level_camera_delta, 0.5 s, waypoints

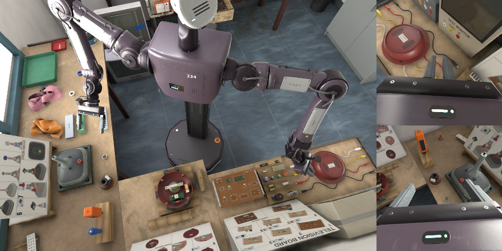R -522 950 426, -15 57 -81, -98 0 19, 110. L 599 1118 237, 65 67 -36, -51 3 -86, 14. Base. Camera 1255, -3 91 42, 100 3 0

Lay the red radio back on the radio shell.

R500500500 L652523503492471488500 B500500500
